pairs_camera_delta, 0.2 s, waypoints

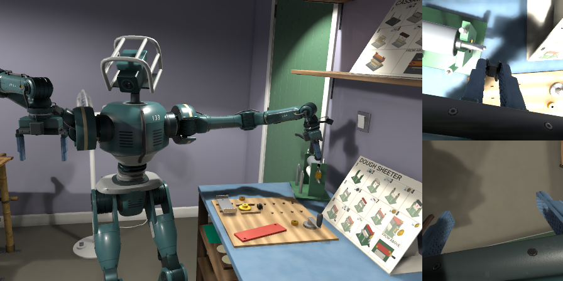R -512 49 1045, -4 97 23, 99 2 12, 110. L 481 64 1535, 27 94 20, -7 22 -97, 18. Base. Camera 630, 4 -97 -23

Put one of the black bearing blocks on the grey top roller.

L: position x=+19 y=-12 z=+35 rotation rx=+0.0 ry=+0.5 rz=+0.1 grip=-11 | base forward=+0 left=+0 turn_left=+0.0
